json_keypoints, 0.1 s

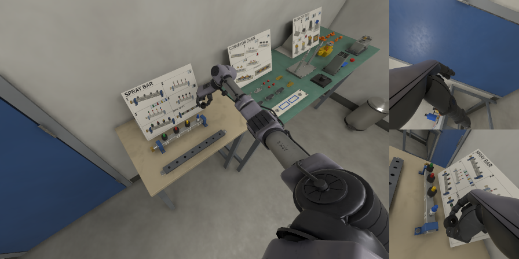R 540 -582 988, 0 0 -100, 81 59 0, 14, tips 14 26 124, 22 65 125, 5 45 63, -12 42 56, -28 39 51. L 503 376 930, 42 55 -72, -89 9 -45, 96, tips 15 12 123, 26 -105 124, 5 -106 125, -16 -106 122, -40 -102 103. Base. Head -53 56. Camera 203 -57 1655, 34 -44 -83, -80 -60 0
{"right": {"points": [539.6, -582.2, 1107.6, 526.0, -592.1, 987.5, 553.5, -571.9, 987.6], "thumb": [14.0, 25.8, 123.8], "index": [22.1, 64.9, 125.4], "middle": [5.0, 44.9, 63.2], "ring": [-11.7, 42.0, 55.7], "little": [-27.6, 39.2, 50.9]}, "left": {"points": [452.7, 310.0, 1016.3, 451.4, 381.1, 903.6, 554.6, 370.9, 955.6], "thumb": [15.0, 12.0, 123.1], "index": [25.9, -105.4, 124.4], "middle": [5.0, -106.2, 125.3], "ring": [-16.1, -106.3, 121.7], "little": [-39.7, -102.0, 103.2]}, "base": [0.0, 0.0, 0.000], "head": [-0.923, 0.979]}

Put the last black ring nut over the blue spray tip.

{"right": {"points": [556.8, -556.8, 1108.5, 549.6, -563.9, 988.5, 564.0, -549.1, 988.6], "thumb": [16.4, 38.7, 120.8], "index": [21.1, 52.0, 121.3], "middle": [5.0, 45.0, 63.1], "ring": [-11.6, 42.1, 55.6], "little": [-27.3, 39.3, 50.8]}, "left": {"points": [452.5, 310.2, 1016.3, 451.2, 381.1, 903.4, 554.4, 370.8, 955.4]}}
